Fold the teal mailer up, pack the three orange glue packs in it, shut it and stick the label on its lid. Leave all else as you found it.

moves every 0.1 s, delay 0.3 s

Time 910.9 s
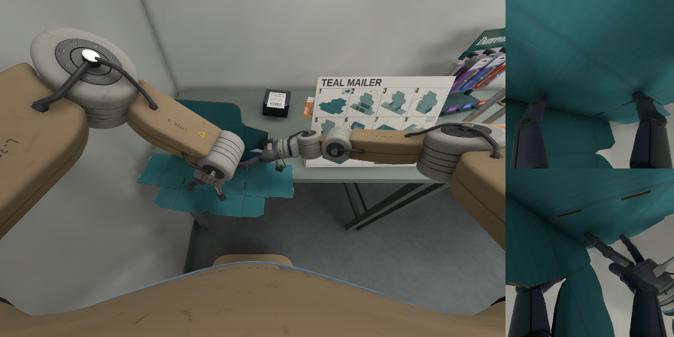C555 R486616338410540514476479405059t500462647i500537647e590562298 L458631328469584545418500443126t500574646i500426647e445533302 E500555

R499497525482510501500 L497505499497500501500
R499499525482511501500t500501500 L497505500496500500500
R500502525482511501500 L497505500495500499500
R500505524483511501500t500499500 L498505500495500499500
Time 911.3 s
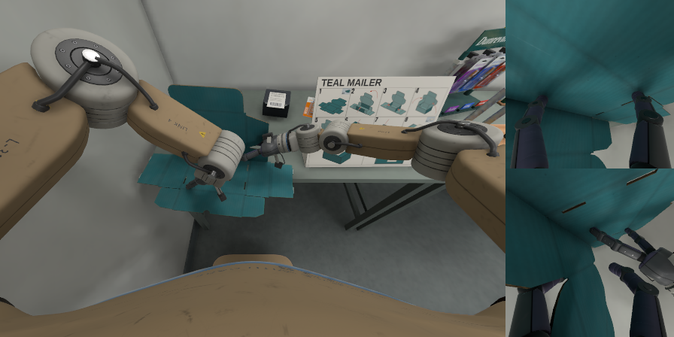C555 R486614346411542515467461414056t500465646i500537647e586561299 L458630328469584544418500443126t500574647i500426647e445533302 E500555

R500509523483511501500 L498505500495500499500
R500511522483513501500t500498500 L498505500495500499500
R500510516487511500500t500498500 L498505499495500500500
R499505507t500497500 L498505499
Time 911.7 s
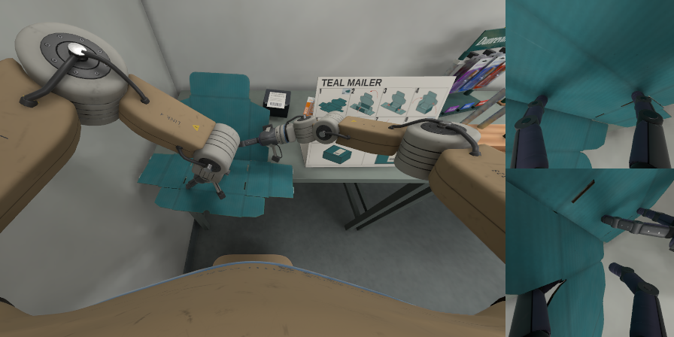C555 R486617356412545518456441432056t500465646i500537647e579563300 L458630328472587540418500443126t500574647i500426647e442531303 E500555

L498505499498500501500
R500499499 Lt500498500i500505502
hold
hold
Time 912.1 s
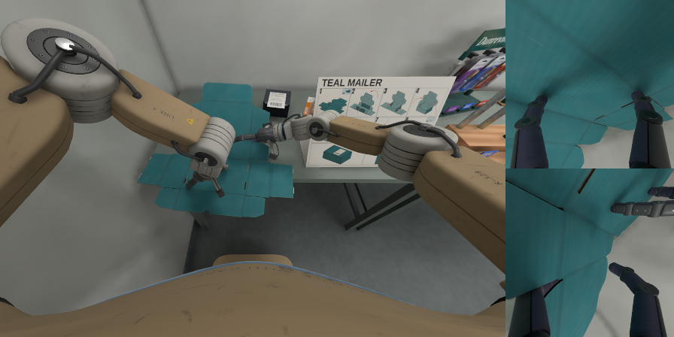C555 R486620361414547520451433444059t500462646i500537647e574564300 L458630328473589538418500443126t500573647i500426646e440531303 E500555

hold
R498498500 Lt500499501i500504502
Li500503501
R498499500
hold
